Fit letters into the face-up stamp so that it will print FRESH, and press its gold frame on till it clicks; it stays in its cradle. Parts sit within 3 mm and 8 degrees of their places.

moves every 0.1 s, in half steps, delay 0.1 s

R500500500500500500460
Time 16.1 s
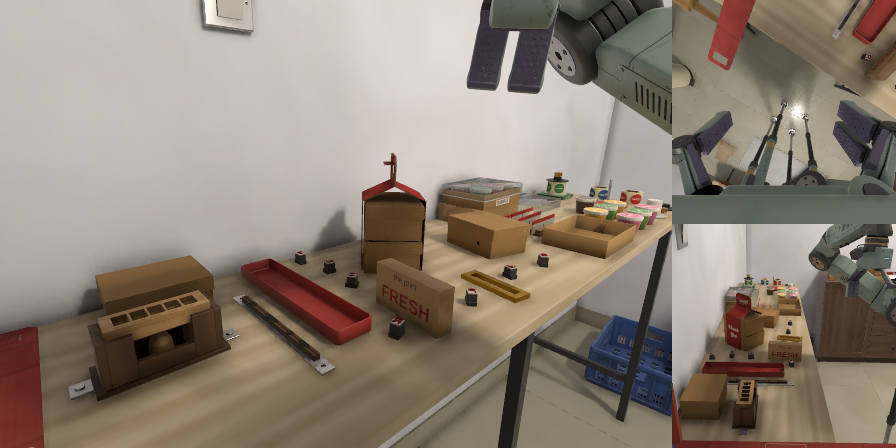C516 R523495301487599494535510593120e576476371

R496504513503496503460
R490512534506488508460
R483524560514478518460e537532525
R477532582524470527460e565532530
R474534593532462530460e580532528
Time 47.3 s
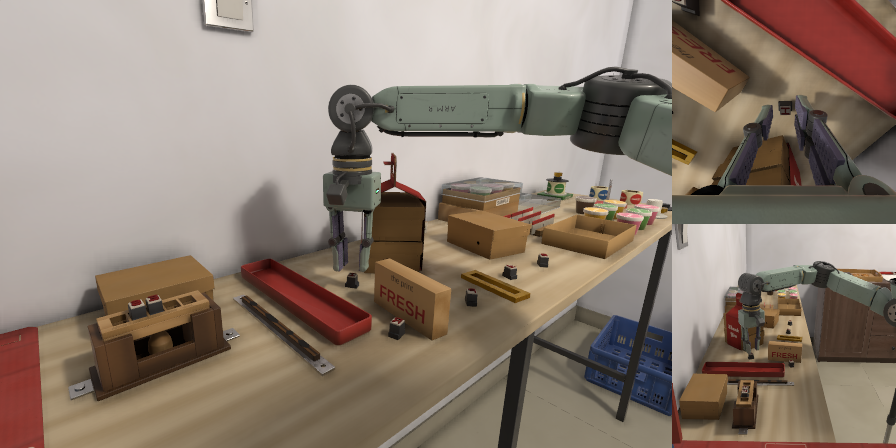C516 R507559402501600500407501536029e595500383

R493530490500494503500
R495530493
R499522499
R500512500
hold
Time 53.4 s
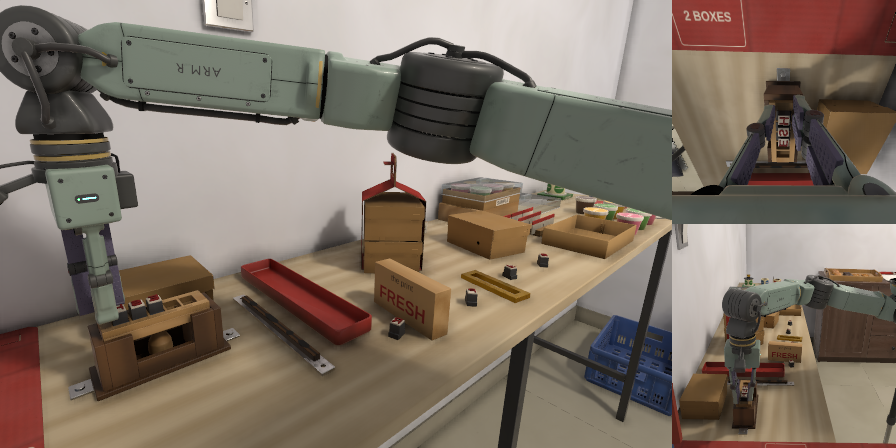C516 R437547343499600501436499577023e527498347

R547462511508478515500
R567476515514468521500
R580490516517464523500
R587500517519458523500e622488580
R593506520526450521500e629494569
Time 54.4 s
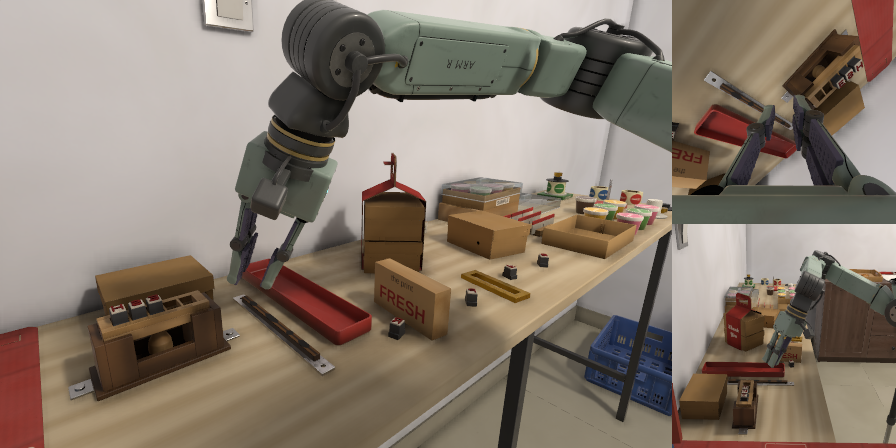C516 R483542352464590523407465492023e586489379

R586510522523446466500e550514511
R585512523517446461500
R585512523511450456500
R585518523505452450500
R580524522499454450500
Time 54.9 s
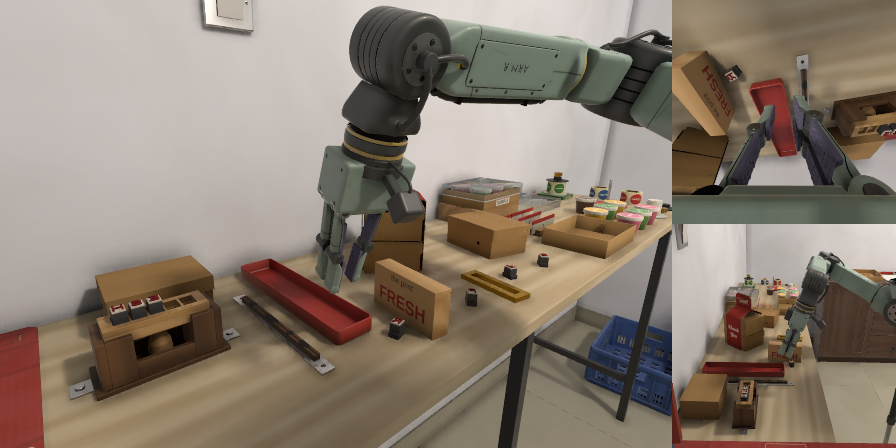C516 R507546358487596523417502444023e598490380

R573532521494460454500
R565542518491466459500
R544546514493474469500e499504501
R522544506495484482500e492502500
R506530503497494492500
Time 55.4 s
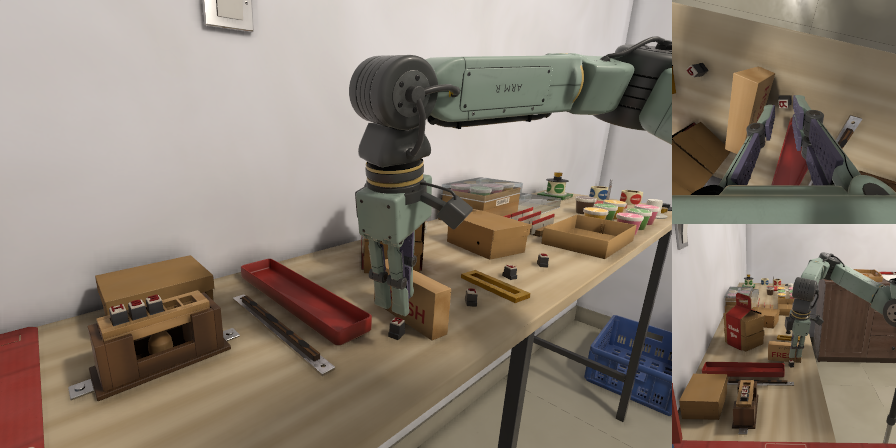C516 R521556361511598517439520423023e600492380

hold
R500502500
hold
hold
R506516500500496500500
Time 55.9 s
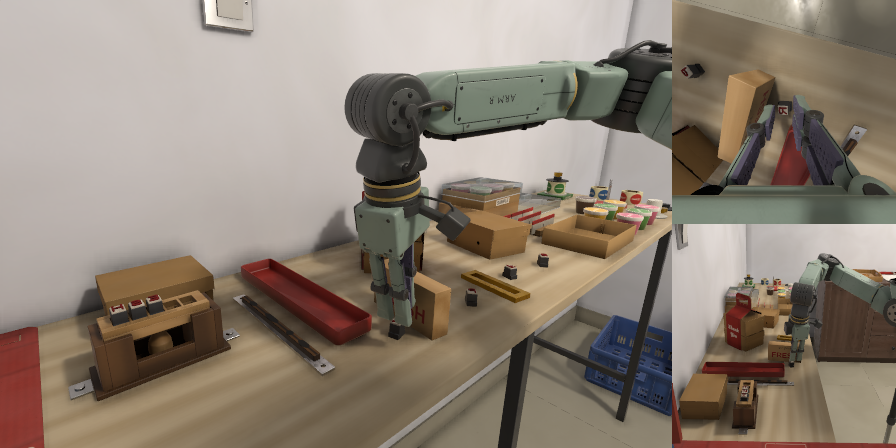C516 R522558361513598516441520422023e599492381

R511530500503494500500
R510530501503496500500
R504522501500498500500
R501512501
hold
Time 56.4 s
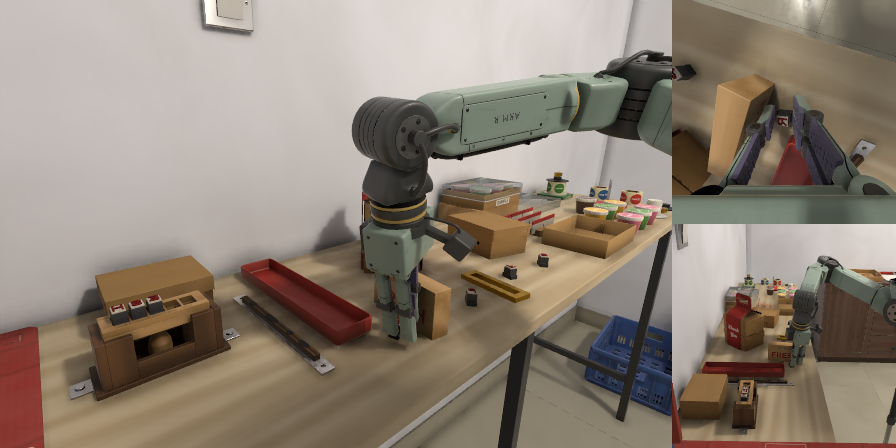C516 R523565362512598517444521420023e600495381

hold
R500500500500500500477
hold
hold
hold
hold
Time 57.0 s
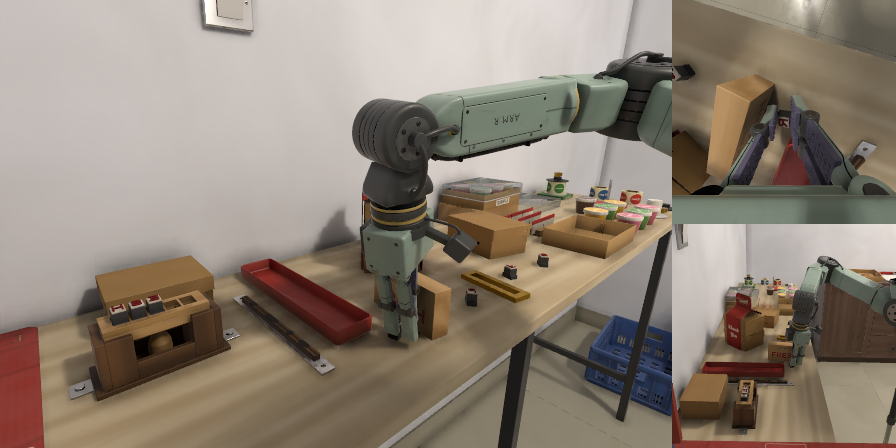C516 R523565362512598517444521420016e601495381

hold
hold
hold
hold
hold
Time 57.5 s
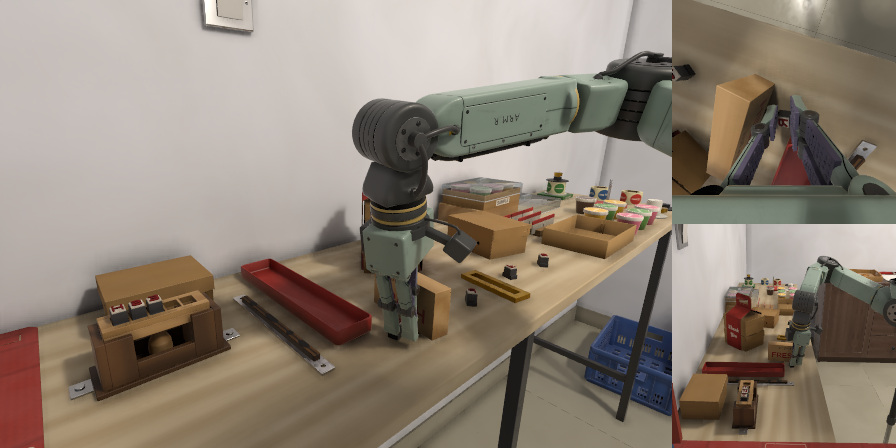C516 R523565362512598517444521420015e601495381

R498480496501504501500
R494458492502510504500
R490448488505530513500
R487448485507550520500
R484452482507560525500
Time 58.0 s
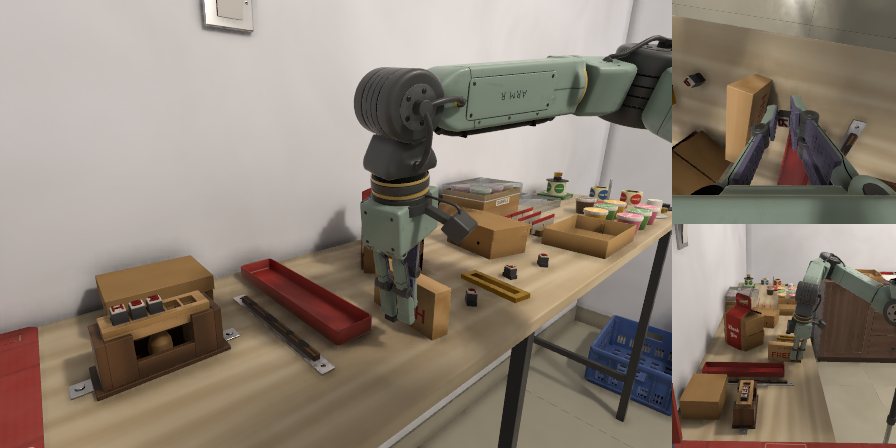C516 R522556360509598519430519431015e601491380

R479458478505562527500e501490496
R476466478505564527500e493510505
R474472479503564527500e489500500
R472476477501566528500e491484495
R473482476498566528500e486500501
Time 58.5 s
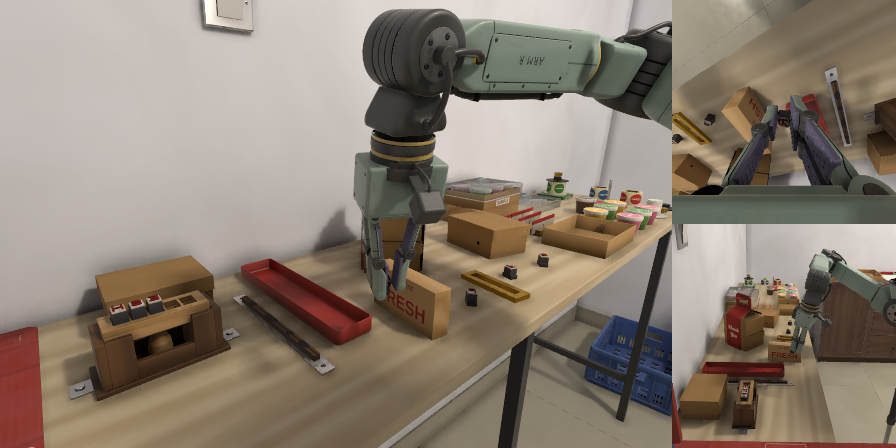C516 R516546354496597522401500484015e600488379

R471486476496566529500e479520508
R471490479493564526500e480510504
R471490479493564526500e484490496
R471490479490564526500e486486495
R471492481487566526500e481494497
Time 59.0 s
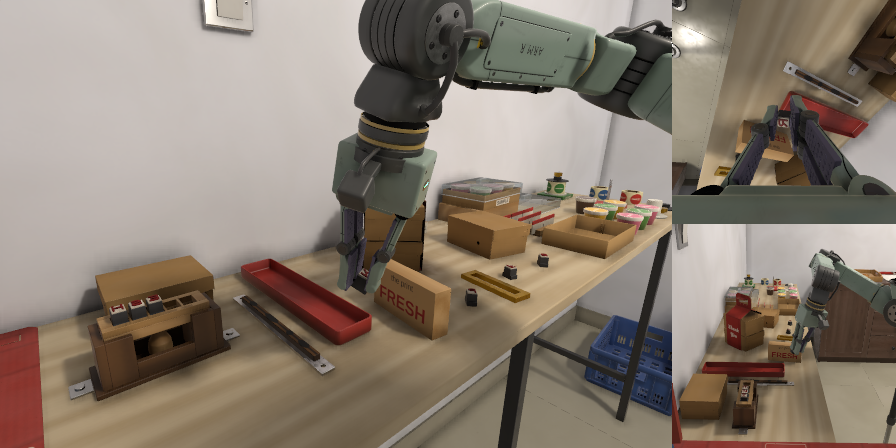C516 R507542347484596523418474551015e594487379

R468494484487566526500e473522505
R468494487487566523500e469526507
R468494487485564522500
R468494487484564521500
R467496489483566522500
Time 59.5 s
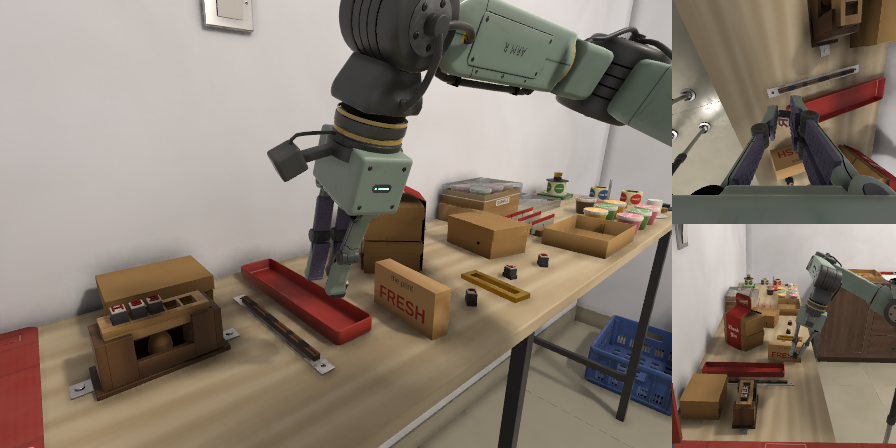C516 R499540344478595523464471589015e588489379

R467498492481566521500
R464498494482566519500
R464498494482564519500
R464498497481566518500
R465500500479566516500
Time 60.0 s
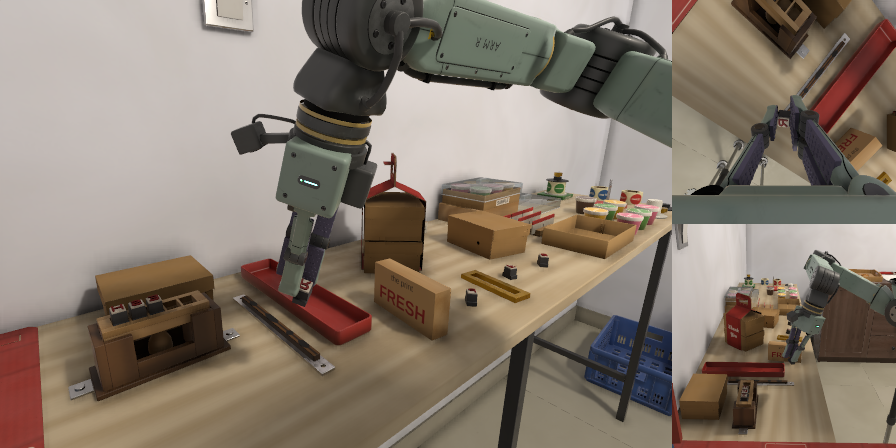C516 R488540342474594521534488593015e580487377

R463500502481566515500
R462498503481568515500e469504493
R462498506481568515500e467510494
R464498507481566512500e463528499
R462498509482566511500e459530498
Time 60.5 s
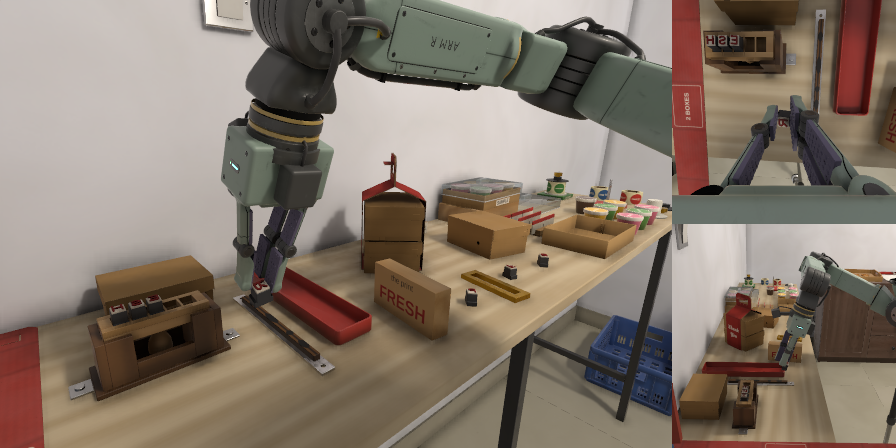C516 R479539343475595520580509559015e573488376

R462498512482566511500
R461496513482566511500
R461494516483566509500
R460494520485568508500
R458494522485568508500
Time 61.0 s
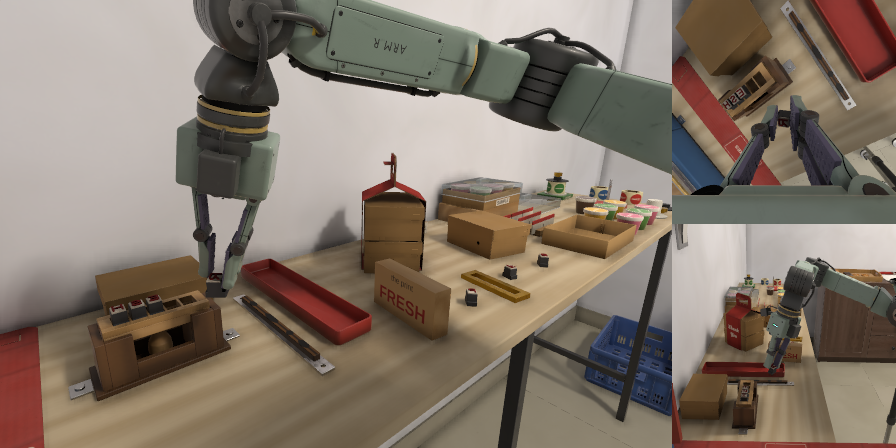C516 R468538347479596519598522497015e563491373

R457496523485568508500
R454500526486568506500
R454506526487564505500
R461516522489558503500
R472526515492546503500
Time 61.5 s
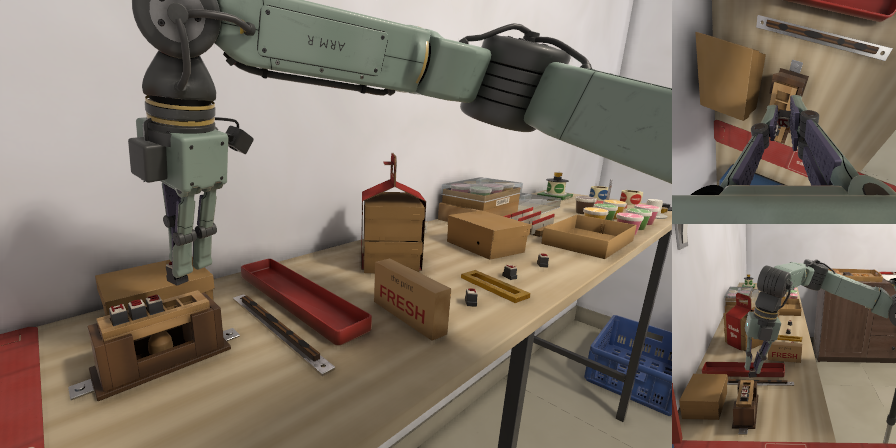C516 R455539354486598516571521433015e550492366

R485532508496526504500
R494534503
R501522501
R501508499500500500500
hold
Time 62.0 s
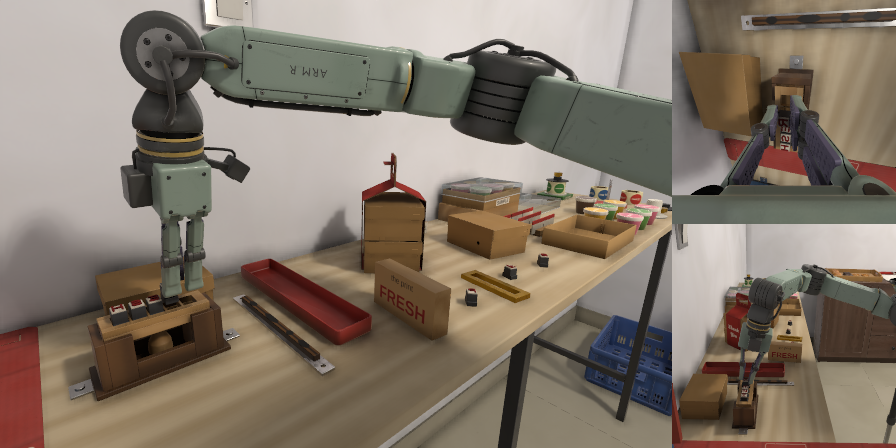C516 R453546355486598516562521425015e549495367

hold
hold
R501504501
R501508501
R501508501
R500506500
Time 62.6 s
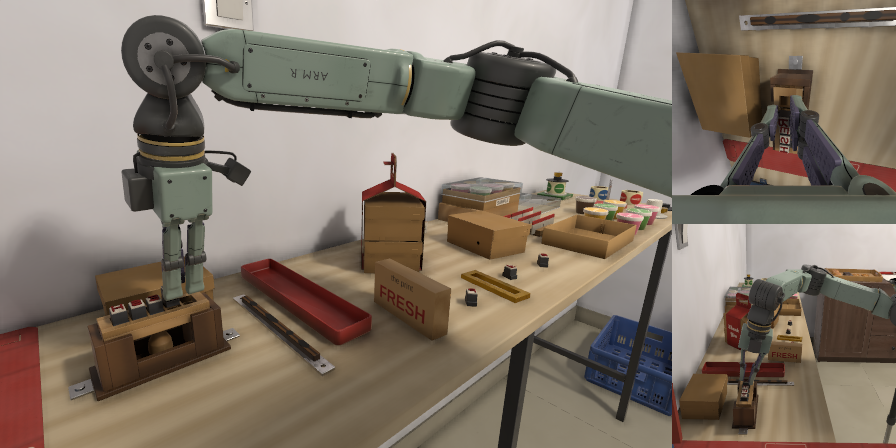C516 R453547355487598516562521425015e549496367

hold
R499502499
R500504500
R500508500
R500512500
R500510500
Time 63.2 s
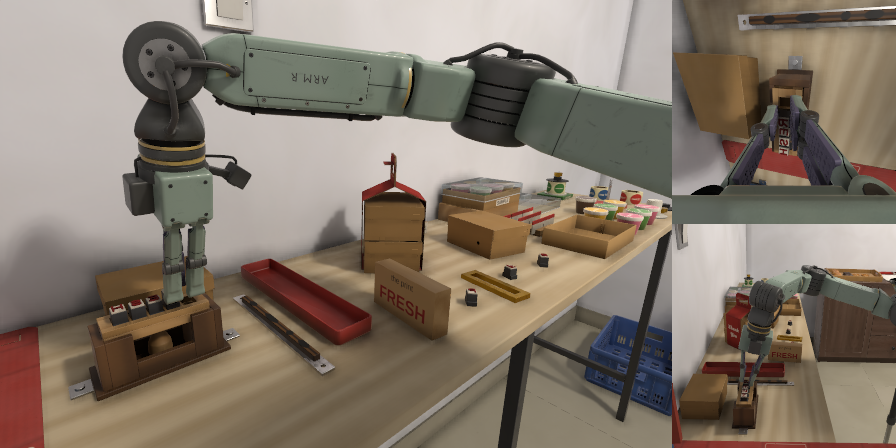C516 R453549355487598516562521425015e549496367

hold
hold
R500502500500500500510
hold
hold
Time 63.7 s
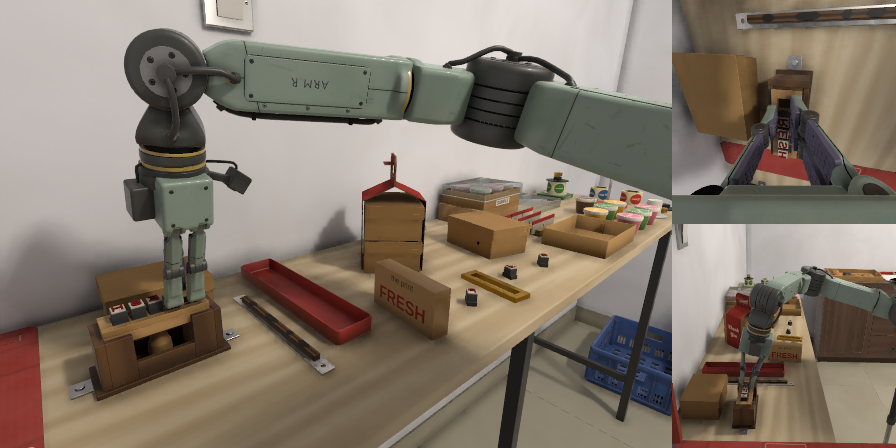C516 R453549355486598516562521425017e549497367

hold
R500486500500500500504
R501462501
R516446506503492503500
R543444518509480505500e553478525
